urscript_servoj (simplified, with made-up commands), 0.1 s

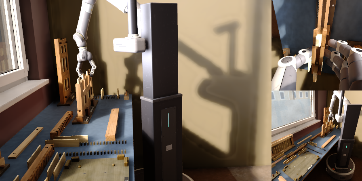R joints -32 48 -10 103 -5 42 -50, 534 182 242, -8 -12 -99, 52 84 -14, 25, tips 0 -21 178, 30 38 178, 0 27 177, -30 39 178. Torso joints 981. Base. Camera -1325 981 529, 82 -53 -21, -55 -83 -4
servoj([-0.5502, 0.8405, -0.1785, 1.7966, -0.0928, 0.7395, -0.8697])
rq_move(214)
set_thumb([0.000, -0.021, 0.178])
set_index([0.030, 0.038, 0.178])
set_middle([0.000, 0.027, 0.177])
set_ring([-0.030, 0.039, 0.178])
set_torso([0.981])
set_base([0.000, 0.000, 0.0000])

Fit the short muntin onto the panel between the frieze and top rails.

servoj([-0.5398, 0.8636, -0.1685, 1.7866, -0.0839, 0.7227, -0.8704])
rq_move(239)
set_thumb([0.000, -0.008, 0.174])
set_index([0.030, 0.039, 0.178])
set_middle([0.000, 0.010, 0.171])
